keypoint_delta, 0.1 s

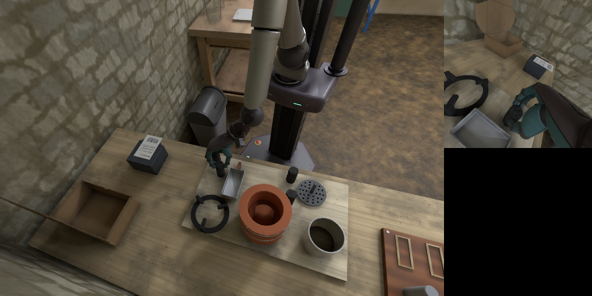R -76 695 424, -4 96 -28, -99 0 14, 27, tips 16 25 124, 24 67 125, 6 67 125, -10 43 56, -22 41 51. Camera 1600, -8 81 58, 100 10 0

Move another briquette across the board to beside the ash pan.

R500500500486500502515500498t501507499i499496499m500497499r500499500l501499501
